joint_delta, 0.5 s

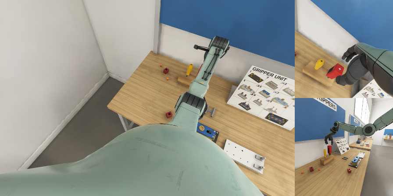R joints 16 45 60 -1 -69 0, 832 -193 258, -1 -1 -100, 96 -27 0, 70, tips 19 12 149, 31 101 150, 8 101 150, -13 48 80. Torso joints 828. Base. Camera 96 16 942, 49 12 -86, 24 -97 0

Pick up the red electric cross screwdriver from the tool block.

R500497495499512510501t500501500i500500500m500500500r500500500 B500500500
